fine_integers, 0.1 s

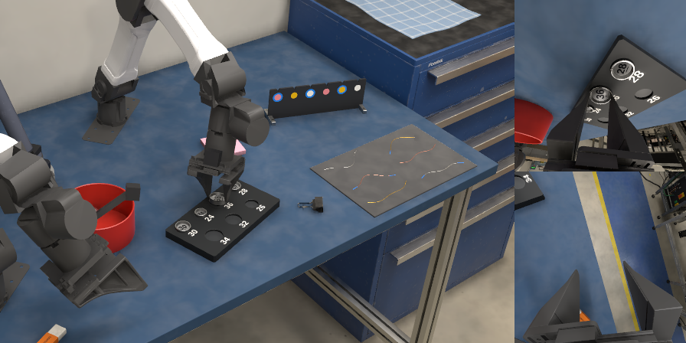R 324 -305 981, 55 10 -83, 67 -65 36, 75. L 373 66 882, -4 -32 -95, 100 -9 -1, 35. Camera 686 -1246 1931, -14 79 -59, 97 22 6
32431,-30491,98072,25926,12358,8448,7500,37251,6567,88198,21409,19683,-3638,3480

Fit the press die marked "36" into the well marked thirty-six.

32429,-30491,98071,25922,12366,8449,7500,37231,6418,88072,21854,20045,-2872,2992
